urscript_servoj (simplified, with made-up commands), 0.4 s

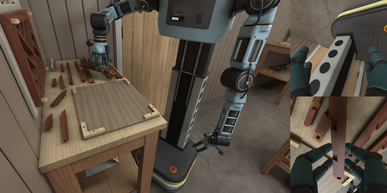R joints -41 73 22 135 -115 82 27, 316 -341 938, 6 0 -100, -98 -17 -6, 21, tips 19 -18 130, 19 18 131, -19 18 131, -19 -19 131. L joints 4 9 -42 7 -107 47 -48, 26 231 518, -51 -32 -80, 84 -37 -39, 112, tips 19 66 131, 19 -66 131, -19 -66 131, -19 66 131. Torso joints 778. Base. Camera 774 263 1220, -70 -48 -52, -59 80 6
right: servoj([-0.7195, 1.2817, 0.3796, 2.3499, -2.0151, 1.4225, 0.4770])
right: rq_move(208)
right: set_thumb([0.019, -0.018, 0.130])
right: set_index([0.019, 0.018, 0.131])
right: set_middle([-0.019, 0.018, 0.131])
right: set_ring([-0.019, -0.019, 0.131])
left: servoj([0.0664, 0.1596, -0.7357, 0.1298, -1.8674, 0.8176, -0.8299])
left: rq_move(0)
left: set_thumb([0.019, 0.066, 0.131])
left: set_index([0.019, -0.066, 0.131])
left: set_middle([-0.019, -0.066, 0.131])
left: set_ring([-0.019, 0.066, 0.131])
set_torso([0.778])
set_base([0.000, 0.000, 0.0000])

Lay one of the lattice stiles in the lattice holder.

right: servoj([-0.8972, 1.9944, 0.3948, 2.2993, -1.7439, 0.9335, 0.0607])
right: rq_move(242)
right: set_thumb([0.019, -0.009, 0.127])
right: set_index([0.019, 0.002, 0.124])
right: set_middle([-0.019, 0.002, 0.125])
right: set_ring([-0.019, -0.002, 0.125])
left: servoj([0.0725, 0.1536, -0.7326, 0.1129, -1.8639, 0.8152, -0.8409])
set_base([0.000, 0.000, 0.0002])
